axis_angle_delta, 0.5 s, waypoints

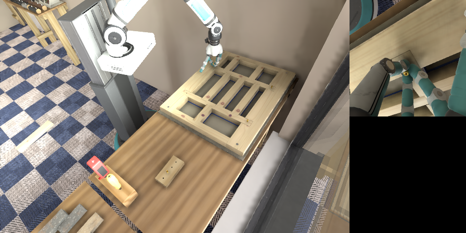R 521 290 70, 0 0 -100, 99 -17 0, 1, tips 0 -8 147, 108 -35 133, 5 5 148, -6 8 147, -110 -36 132. Base. Camera 782 -794 900, -32 55 -77, 92 37 -11

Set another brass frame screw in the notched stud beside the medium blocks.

position: 0.0 0.0 -0.2; rotation: 0.97 0.25 0.02 0.1; gripper: 0.0; thumb: 0.0 0.3 -0.1; index: 0.0 0.0 0.0; middle: -0.1 -0.1 -0.1; ring: 0.2 -0.2 -0.1; little: 0.0 0.1 0.0
